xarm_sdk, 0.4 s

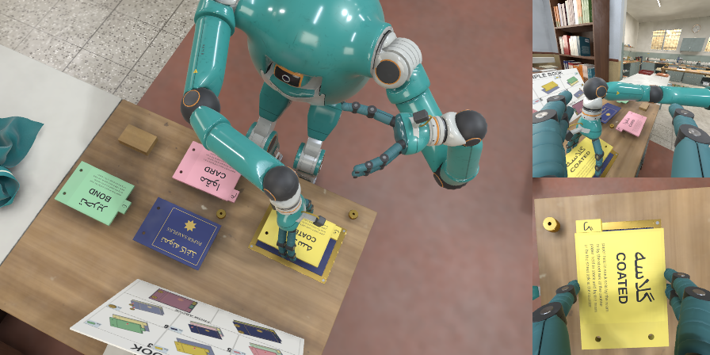R 534 183 54, 0 29 -96, 100 -3 0, 113, tips 0 -65 148, 12 65 148, -12 65 148. L 393 215 316, 48 -87 -7, -88 -48 1, 126, tips 0 75 145, 12 -74 147, -12 -74 147. Base. Camera 904 202 1127, -40 -13 -91, -40 91 5
right.set_servo_cartesian([534.5, 182.7, 53.7, -179.8, -16.8, 88.3])
right.set_gripper_position(761)
right.move_thumb(0.0, -64.8, 147.7)
right.move_index(11.5, 65.2, 148.5)
right.move_middle(-11.5, 65.2, 148.4)
left.set_servo_cartesian([393.3, 214.5, 315.9, 171.6, -86.0, -52.7])
left.set_gripper_position(850)
left.move_thumb(0.0, 75.1, 145.4)
left.move_index(11.5, -74.1, 146.5)
left.move_middle(-11.5, -74.1, 146.5)
base.move(0.0, 0.0, 0.0)

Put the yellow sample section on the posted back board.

right.set_servo_cartesian([534.3, 183.1, 38.2, -179.8, -16.8, 88.3])
right.set_gripper_position(661)
right.move_thumb(0.0, -34.6, 149.9)
right.move_index(11.5, 43.0, 151.8)
right.move_middle(-11.5, 40.4, 151.3)
left.set_servo_cartesian([393.3, 214.6, 316.0, 171.6, -86.0, -52.7])
